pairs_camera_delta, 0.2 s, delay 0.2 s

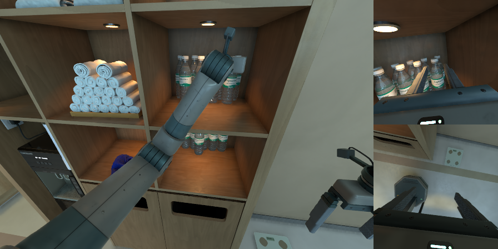R 414 284 381, 1 88 48, 99 4 -9, 128. L 185 -266 588, 40 -44 81, 92 19 -35, 53. Base. Head 6 29. Camera 1508, 0 -88 -48

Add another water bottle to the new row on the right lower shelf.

R: position x=+0 y=+0 z=+0 | L: position x=+11 y=-18 z=+29 rotation rx=+0.3 ry=-0.3 rz=-0.2 | base forward=+0 left=+0 turn_left=+0.0
